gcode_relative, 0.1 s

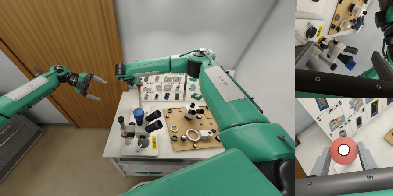R 725 -146 280, 44 -50 -74, -75 -66 1, 49. L 645 97 327, -29 -81 -50, 9 -55 83, 110. Base. Camera 136 -24 686, 70 -22 -68, -30 -95 0

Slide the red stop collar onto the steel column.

T1 G91 G1 X0.0 Y-0.1 Z-14.0 A0.0 B0.0 C0.0 S39.1
